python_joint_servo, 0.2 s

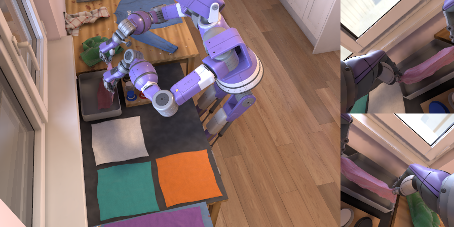R joints 59 47 -38 115 30 -79 45, 540 -208 150, 9 0 -100, 100 -1 9, 0, tips 16 41 125, 22 51 126, 5 51 126, -13 47 122. L joints 87 20 -76 103 26 -88 74, 542 -15 152, 10 0 -100, -100 1 -10, 0, tips 13 -42 124, 22 -50 126, 4 -50 126, -13 -47 122. Torso joints 455. Base. Camera 519 1186 1392, -14 -61 -78, -97 23 -1
right.servo_j([1.033, 0.812, -0.666, 2.007, 0.526, -1.381, 0.788])
right.gripper.move(0.000)
right.move_thumb(0.016, 0.041, 0.125)
right.move_index(0.022, 0.051, 0.126)
right.move_middle(0.005, 0.051, 0.126)
right.move_ring(-0.013, 0.047, 0.122)
left.servo_j([1.526, 0.356, -1.328, 1.799, 0.451, -1.542, 1.297])
left.gripper.move(0.000)
left.move_thumb(0.013, -0.042, 0.124)
left.move_index(0.022, -0.050, 0.126)
left.move_middle(0.004, -0.050, 0.126)
left.move_ring(-0.013, -0.047, 0.122)
torso.move(0.455)
base.move(0.000, 0.000, 0.000)

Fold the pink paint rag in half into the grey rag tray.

right.servo_j([1.071, 0.816, -0.650, 2.032, 0.555, -1.428, 0.784])
right.gripper.move(0.001)
right.move_thumb(0.021, 0.087, 0.098)
right.move_index(0.017, 0.022, 0.111)
right.move_middle(0.005, 0.037, 0.118)
right.move_ring(-0.013, 0.048, 0.122)
left.servo_j([1.559, 0.359, -1.307, 1.829, 0.480, -1.580, 1.293])
left.gripper.move(0.001)
left.move_thumb(0.021, -0.082, 0.098)
left.move_index(0.018, -0.024, 0.111)
left.move_middle(0.005, -0.035, 0.118)
